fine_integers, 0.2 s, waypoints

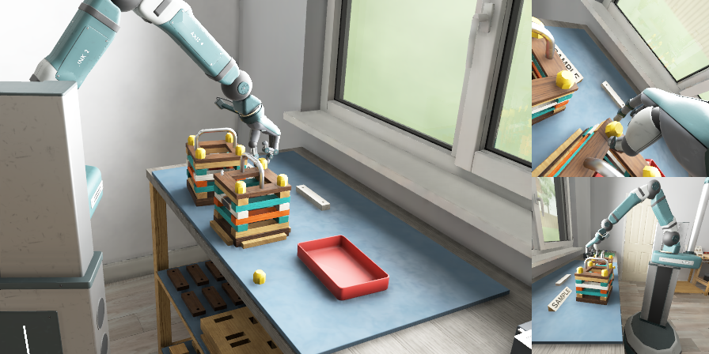R 325 -487 178, -9 7 -99, 51 -85 -11, 13, tips 11 26 123, 21 65 124, 6 44 68. Base. Camera -1079 -396 714, 92 -7 -38, -6 -100 3
32493,-48742,17800,-29298,-8222,1090,1344,1111,2585,12345,2107,6499,12438,641,4358,6831,0,0,0

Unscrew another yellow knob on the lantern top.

32368,-48753,17826,-29977,-1772,-3128,1213,1523,2597,12447,1558,6456,12539,641,4358,7431,6,0,5
